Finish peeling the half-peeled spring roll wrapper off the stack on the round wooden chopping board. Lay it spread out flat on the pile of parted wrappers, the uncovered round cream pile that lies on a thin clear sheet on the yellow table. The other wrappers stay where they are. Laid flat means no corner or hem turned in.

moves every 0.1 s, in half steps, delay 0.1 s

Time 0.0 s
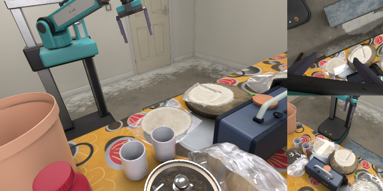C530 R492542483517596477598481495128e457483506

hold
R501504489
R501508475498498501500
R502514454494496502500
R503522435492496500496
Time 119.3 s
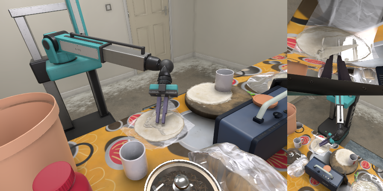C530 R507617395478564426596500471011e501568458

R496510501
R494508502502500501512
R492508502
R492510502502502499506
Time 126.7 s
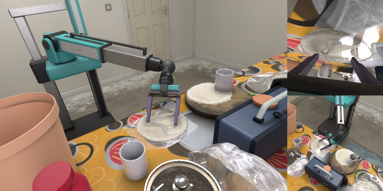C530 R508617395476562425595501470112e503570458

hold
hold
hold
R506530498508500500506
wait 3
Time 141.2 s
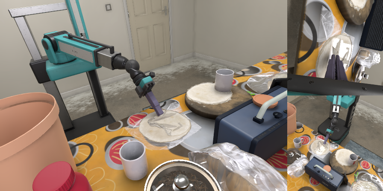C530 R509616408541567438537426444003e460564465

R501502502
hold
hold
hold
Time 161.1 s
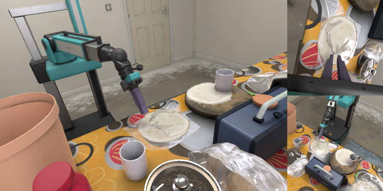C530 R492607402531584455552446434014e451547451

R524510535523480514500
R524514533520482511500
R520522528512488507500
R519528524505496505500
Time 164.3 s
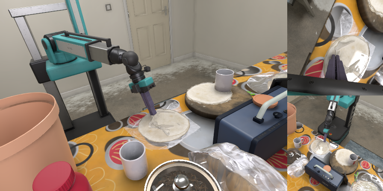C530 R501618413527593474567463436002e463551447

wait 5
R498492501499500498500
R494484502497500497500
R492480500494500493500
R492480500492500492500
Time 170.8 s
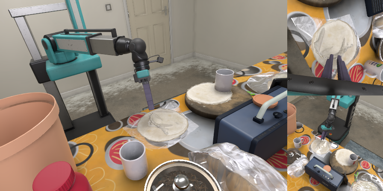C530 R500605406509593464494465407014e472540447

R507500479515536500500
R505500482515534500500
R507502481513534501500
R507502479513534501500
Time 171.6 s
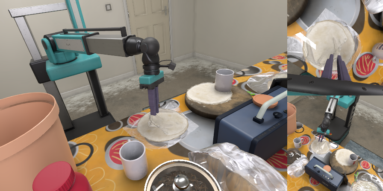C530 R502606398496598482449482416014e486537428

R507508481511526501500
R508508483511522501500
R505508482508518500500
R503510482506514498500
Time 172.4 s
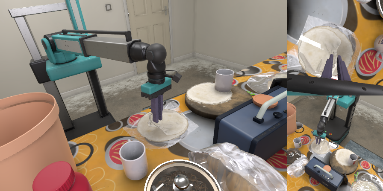C530 R504610390493599492431489429014e491540413

R502518493
R503518495
R501516496
R501514498
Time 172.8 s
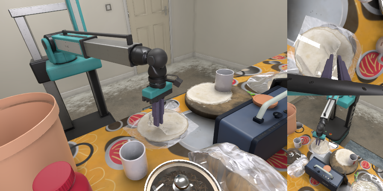C530 R505613389493599492431489429014e491543412

R499512498
R500510500
R500510500
R500508500
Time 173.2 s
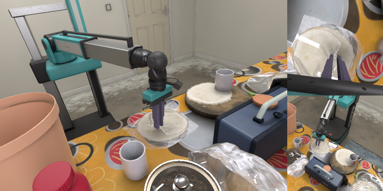C530 R505616389493599492431489429014e491545411

R500506500500500500503
R500502500500500500503
R500500500500500500503
R500500500500500500503
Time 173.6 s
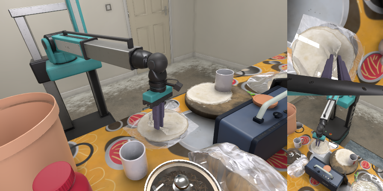C530 R505617389493599492431489429014e491546411

R500500500500500500503
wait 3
R500502500
R500502500500500500483
R500502500
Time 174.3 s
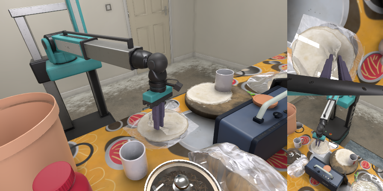C530 R505617389493599492431489429017e491547411

hold
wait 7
R502492501
R505484503
R506480507
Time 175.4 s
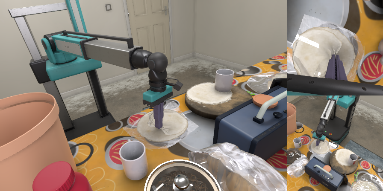C530 R505616389493599492431489429002e492546411

R506480507
R508480508
R508478508
R509480510
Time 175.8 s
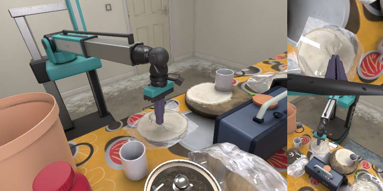C530 R507612391493599492431489429002e493543413

R509480510
R509482510
R508484508
R505492505502500499500
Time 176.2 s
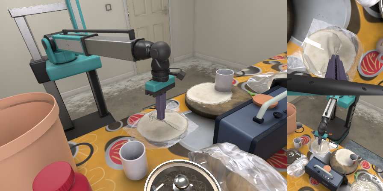C530 R508608393493599492431489429002e494539415

hold
hold
hold
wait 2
R500500500495500505500
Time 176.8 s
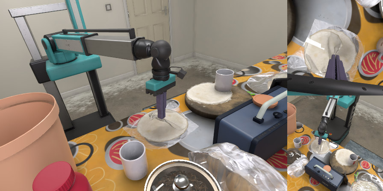C530 R509608393493599493431490429002e495538415

R498502499488498510500
R498504499483496513500
R498504499480496516500
R497504497477496521500
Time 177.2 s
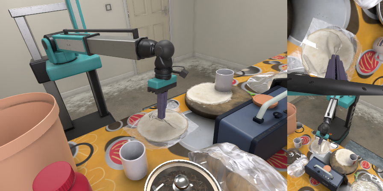C530 R508608393486598484433479429002e498539419

R499504496473496522500
R499504496473496522500
R498502499474494524500
R498504499472494525500
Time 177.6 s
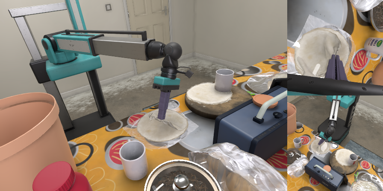C530 R508609392472590466440456433002e506544429

R498504499472496525500
R497504497471496523500
R497504497473496522500
R499504498477494521500
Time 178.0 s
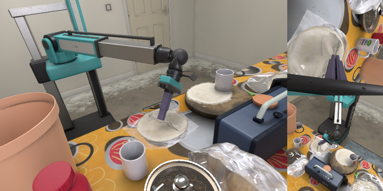C530 R507610392459575448452434442002e514553439

R499502498478496519500
R498504499482498516500
R497502497485498513500
R498502499
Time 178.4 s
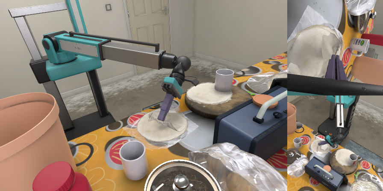C530 R507610391453563438461422451002e519563447

R500500500497498503500
R500500500
R500500500500500500500
hold
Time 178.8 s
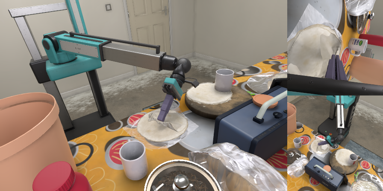C530 R507611391451559435465419453002e519566448

hold
hold
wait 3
R502500499505500496500
R502502501510502491500
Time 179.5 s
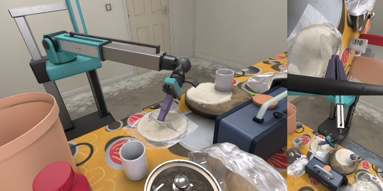C530 R507611391451559436464419453002e519566448

R501502502517502487500
R501502502520502484500
R501502502524502481500
R502502501526502480500
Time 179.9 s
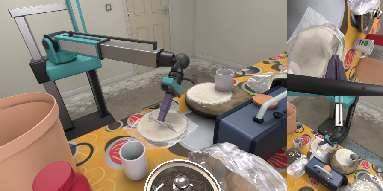C530 R507611392456569443457428445002e517560444

R502504501528502480500
R502504501529502477500
R502502501529502477500
R501502502527502478500
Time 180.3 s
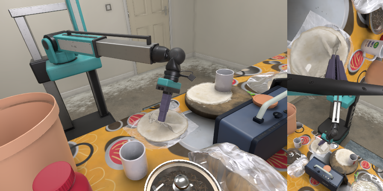C530 R508612392469586460446450433002e510551435

R501502502526502480500
R501502502522502481500
R501504502518502484500
R501504502516502489512
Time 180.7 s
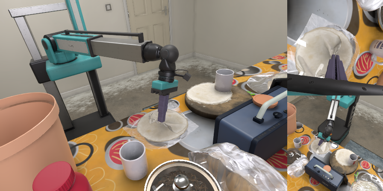C530 R508612392481595476439470427002e503545425

R502502499509502493500
hold
hold
hold
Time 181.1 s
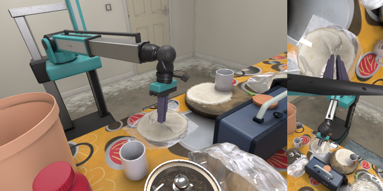C530 R508613392485597482437476426014e500544421

hold
R500498500
R501488504
R500476506500500500506
R499464511
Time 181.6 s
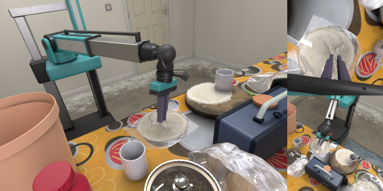C530 R509611393485597481437476426014e500543421

R497460513
R494462516
R494468514
R494480510
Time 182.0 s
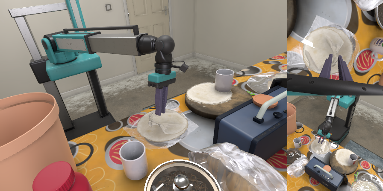C530 R508603396485597481437476426020e499537424

hold
hold
hold
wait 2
R495500497504500499500
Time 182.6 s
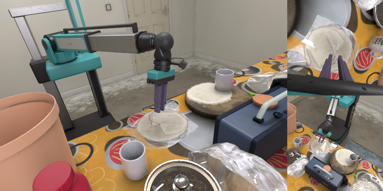C530 R507602397485597481437476426020e498534425

R490498494507500496500
R485498490510502491500
R480502489513502486500
R478504488518502483500
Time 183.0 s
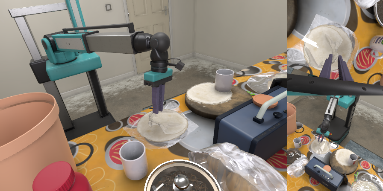C530 R505602396488598486436481425020e495534421

R478506488523502479500
R478510488525504478500
R478512488527504478500
R480514489526504476500
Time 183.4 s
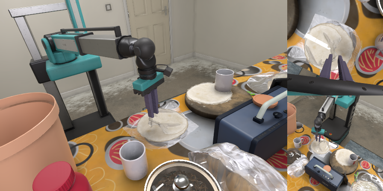C530 R500603393503600503433505426020e482534410

R480516489526504476500
R480516489523502479500
R482516488521502480500
R485518490520502482500
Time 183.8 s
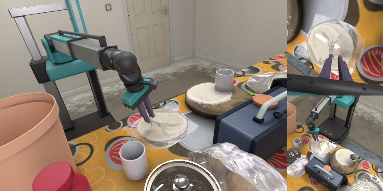C530 R496607390520596520434528430020e468539397

R485520492515502487500
R490516494510502493500
R493510496
R495506497
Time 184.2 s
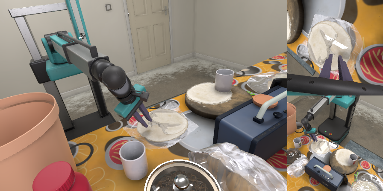C530 R494610389528591529436541435020e460545389

hold
R500500500499500498500
hold
R500500500500500500500
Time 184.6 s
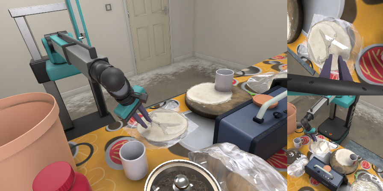C530 R493611389529591529437541434020e459546389

R504498501501500502497
R513494503
R522492504500500500500
R526494505
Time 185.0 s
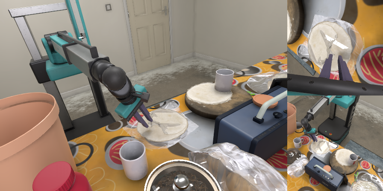C530 R495610389528591530436541435020e460545389

R528496503
R528500503
R526504503
R524510504
